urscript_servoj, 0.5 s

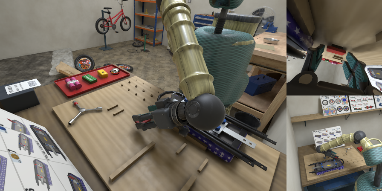R joints 132 -17 47 77 -56 -105 148, 704 138 54, 6 -79 -61, 100 8 -1, 66. Torso joints 404. Camera 978 427 415, -55 -62 -56, -77 64 5
servoj([2.3089, -0.3006, 0.8139, 1.3381, -0.9746, -1.8344, 2.5777])
rq_move(104)
set_torso([0.404])

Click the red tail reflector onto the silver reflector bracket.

servoj([2.2968, -0.2990, 0.8160, 1.3415, -0.9818, -1.8295, 2.5990])
